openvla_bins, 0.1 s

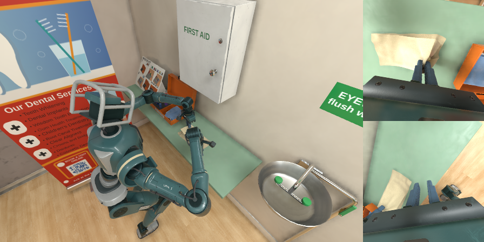R 116 178 961, 28 56 78, -12 83 -55, 20. L 52 33 1188, 8 71 70, -51 -58 64, 8. Base. Camera 935, -4 -73 -69

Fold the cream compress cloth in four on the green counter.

128 128 128 128 128 128 46 127 123 119 130 135 131 11 128 128 128
